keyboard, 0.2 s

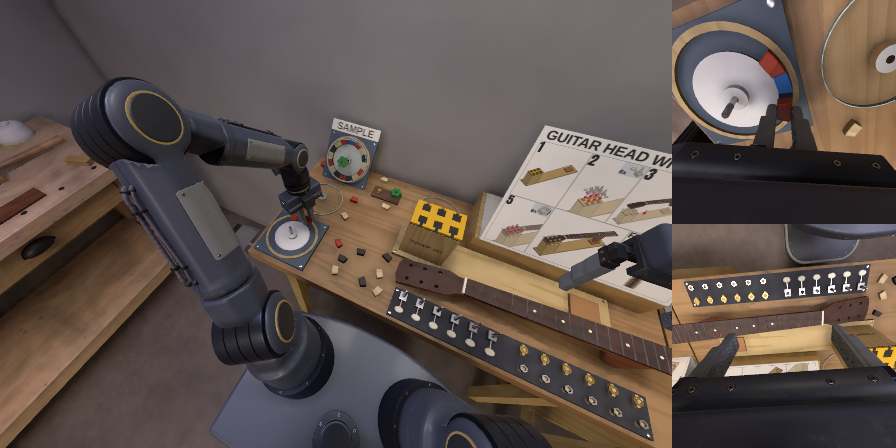R 382 326 103, 0 100 0, -90 0 44, 110. L -88 598 439, 10 99 -10, 75 -1 66, 17. Base. Camera 650, 0 82 57, 100 0 0

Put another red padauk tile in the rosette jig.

L> d1 x17
